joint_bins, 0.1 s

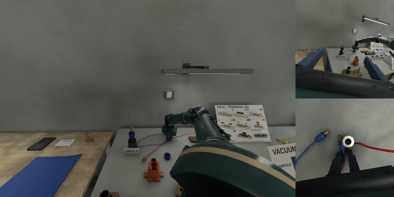R joints 82 74 -122 50 -70 53 48, 374 -700 17, 4 -14 -99, -97 -26 -1, 18. L joints 25 25 7 131 -83 76 -21, 383 111 400, 28 -96 -7, -96 -28 -3, 110. Torso joints 470. Base. Head -51 18. Camera 88 -72 592, 60 -74 -32, -78 -63 0

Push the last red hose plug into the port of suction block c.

127 127 128 127 129 128 127 43 128 128 128 128 128 128 128 255 128 128 128 128 128 128
